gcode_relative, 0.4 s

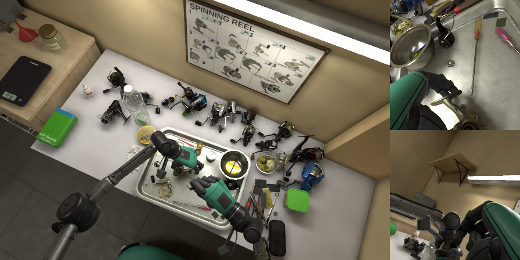R 517 -31 226, 22 77 -60, 33 52 79, 0, tips 18 35 107, 19 55 108, 7 44 66, -10 42 58, -22 41 53. L 596 35 34, -13 10 -99, -23 96 13, 81, tips 15 -1 124, 24 -96 125, 7 -98 125, -10 -43 56, -22 -42 51. Base. Camera 399 -78 1039, 34 12 -93, 35 -94 0

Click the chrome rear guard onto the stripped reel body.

T2 G91 G1 X-0.1 Y3.9 Z28.5 A-2.9 B3.4 C5.7 S66.2
